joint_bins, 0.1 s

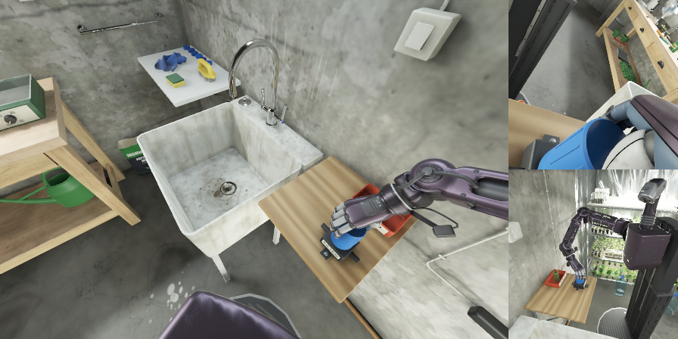R joints 105 29 -128 100 -36 53 85, 395 -42 90, -1 0 -100, -67 74 0, 51, tips 13 10 105, 18 73 105, 3 72 106, -11 64 102, -24 65 92. Torso joints 712. Base. Camera 114 43 548, 52 37 -77, 58 -82 0

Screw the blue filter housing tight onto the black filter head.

128 128 128 128 128 128 128 195 128 123 128 128 132 128 128 132 128 128 135 128 128 133 127 128 128 128 128
